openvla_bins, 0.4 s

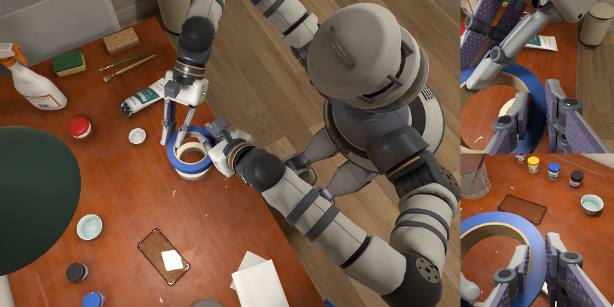R -129 -36 725, -28 88 38, -92 -35 15, 16. L -50 -39 725, -47 -31 82, 78 -59 22, 16. Camera 887, -1 -38 -93

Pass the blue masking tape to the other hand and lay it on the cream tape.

128 128 128 128 128 128 1 127 128 127 128 128 128 93
